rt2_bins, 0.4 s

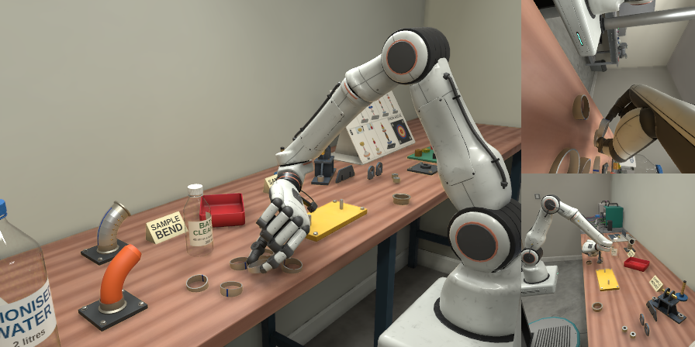R 460 195 44, 18 75 -63, -92 36 17, 23, tips 21 36 176, 22 98 178, 9 62 90, -14 58 81, -31 59 74. Base. Camera -172 864 525, 65 -70 -29, -74 -67 -4

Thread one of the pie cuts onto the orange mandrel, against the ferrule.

0 139 140 143 121 154 45 239 128 128 128 128 128 128 128 129 127 128 129 127 128 128 128 128 128 128
